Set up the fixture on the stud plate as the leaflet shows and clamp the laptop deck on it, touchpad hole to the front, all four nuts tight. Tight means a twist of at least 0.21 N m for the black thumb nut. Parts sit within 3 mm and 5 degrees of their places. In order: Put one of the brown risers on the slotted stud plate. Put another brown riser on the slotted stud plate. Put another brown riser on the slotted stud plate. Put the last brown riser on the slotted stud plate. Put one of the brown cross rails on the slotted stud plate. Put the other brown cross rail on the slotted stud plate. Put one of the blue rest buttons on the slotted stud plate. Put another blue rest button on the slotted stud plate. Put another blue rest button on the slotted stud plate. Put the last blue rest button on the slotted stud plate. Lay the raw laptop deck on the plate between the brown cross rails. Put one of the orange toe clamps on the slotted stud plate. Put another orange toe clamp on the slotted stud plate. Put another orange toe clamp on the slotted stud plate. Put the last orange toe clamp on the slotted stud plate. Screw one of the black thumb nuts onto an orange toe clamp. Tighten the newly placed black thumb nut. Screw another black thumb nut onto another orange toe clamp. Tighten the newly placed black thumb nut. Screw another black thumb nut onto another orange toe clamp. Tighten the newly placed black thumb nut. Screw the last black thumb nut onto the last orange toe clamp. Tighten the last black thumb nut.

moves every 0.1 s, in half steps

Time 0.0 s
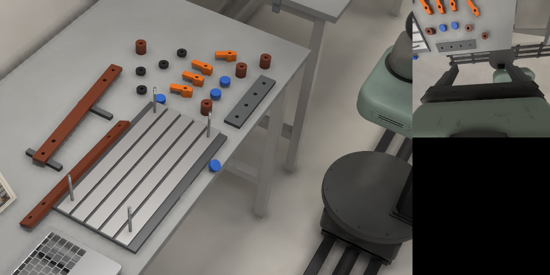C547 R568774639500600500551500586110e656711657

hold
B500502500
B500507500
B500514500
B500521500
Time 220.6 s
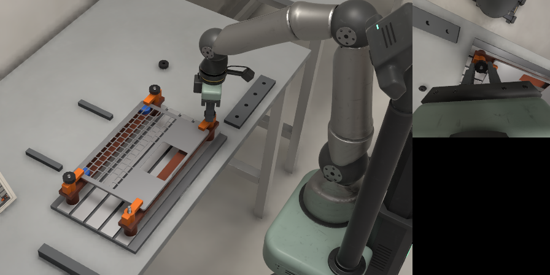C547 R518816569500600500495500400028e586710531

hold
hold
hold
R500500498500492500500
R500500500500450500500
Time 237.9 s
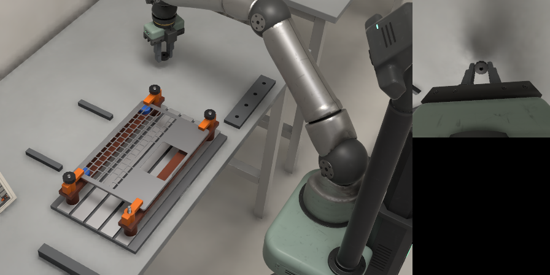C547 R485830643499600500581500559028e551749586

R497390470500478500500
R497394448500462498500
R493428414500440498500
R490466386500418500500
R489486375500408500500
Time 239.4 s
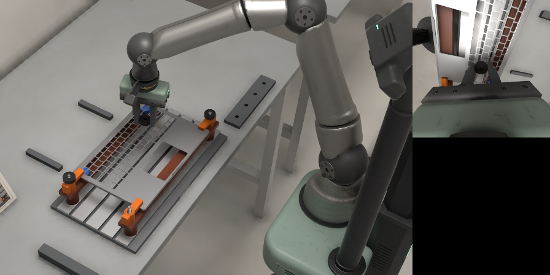C547 R477808549500600500401499513028e564721556

R490496371498406500500e474508497
R490496371498406500500e467514500
R490498371500408500500e458518495
R490498369500408500500
R489498373500406500500
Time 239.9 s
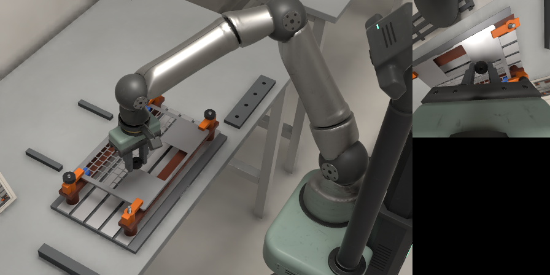C547 R474807513500600500429500430028e553725554

R490500378500410500500
R490504386498420500500
R492512417498442500500
R496520451500464502500
R499516479500484502500
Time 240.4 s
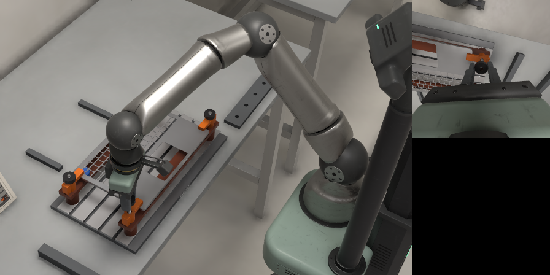C547 R472810490500600500479500402028e539733549

hold
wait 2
R500500500
hold
hold
R500510500
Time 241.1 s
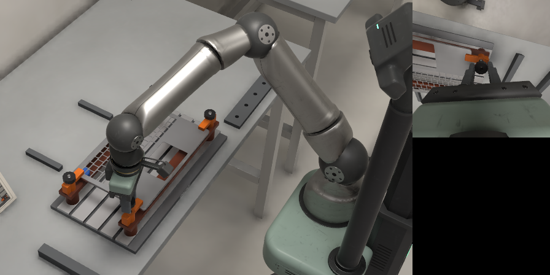C547 R472811490500600500479500402028e539734549

R500520500
R500524500
R500522500500506500500
R500514500500544500500
R500506500500586500500
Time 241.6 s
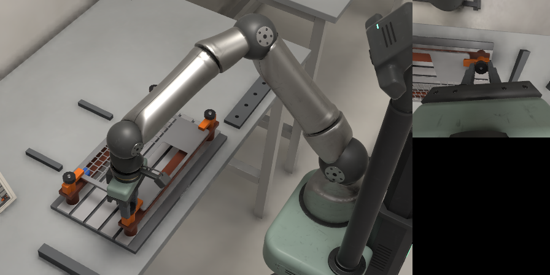C547 R472816490500600500456500410028e538734548

R500502500500604500500
R500502500500606500500e516480471
R500502500500606500500
R498502500500608500500
R498502500500608500500
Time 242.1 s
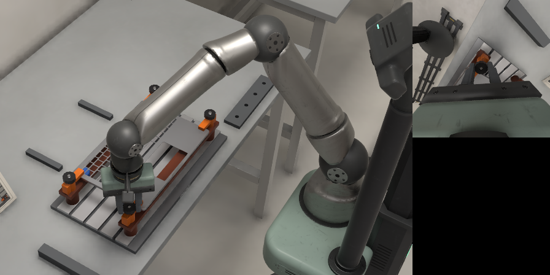C547 R472816490500600500400500491028e542728539

R498502500500606500500
R498502500500606500500
R498502500500606500500
R498502500500606500500
R498502500500606500500
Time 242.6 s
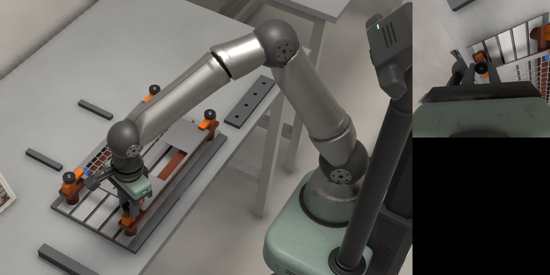C547 R472816490500600500433500574028e546724531

R498502500500606500500e507496479
R498502500500606500500
R498502500500608500500
R498502500500608500500
R498502500500606500500
